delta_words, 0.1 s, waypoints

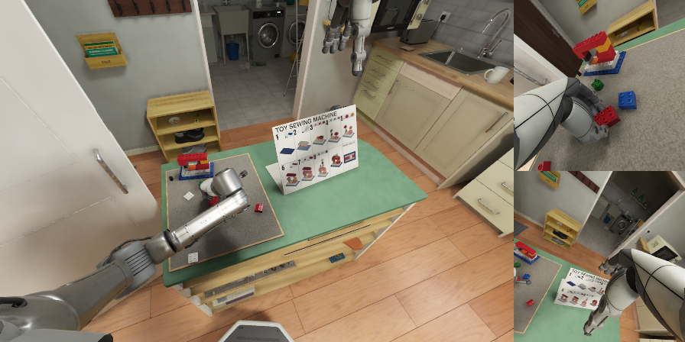R 168 147 442, 0 100 0, -11 0 99, 104, tips 9 -10 133, 25 112 135, 6 113 135, -11 113 131. L -172 705 483, 0 100 0, 81 0 -59, 26, tips 15 -30 133, 26 -72 135, 7 -72 135, -11 -43 69. Base. Camera 736, 0 74 67, 100 0 0

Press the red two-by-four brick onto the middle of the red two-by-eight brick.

R left 1 up 1 tipaway 0m500500500 L left 20 up 40 away 20 cw 6 close 14t503466487i497520494m499518493r500499495 B500500500
